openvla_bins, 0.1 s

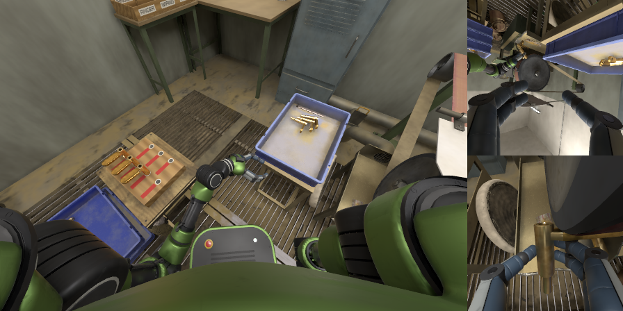R 640 305 743, 41 -6 91, 79 52 -32, 20, tips 0 -19 145, 12 19 146, -12 18 146. L 122 55 660, 94 17 30, -2 -83 56, 51, tips 0 35 145, 12 -34 146, -12 -33 147. Base. Head -4 58. Camera 1284, 0 -53 -85

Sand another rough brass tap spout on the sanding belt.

128 127 130 128 128 128 11 128 128 128 128 128 128 128 128 128 128 128 128 128 128 128 104 128 128 128 128 128 128 128 128 128 128 128 128 128 128
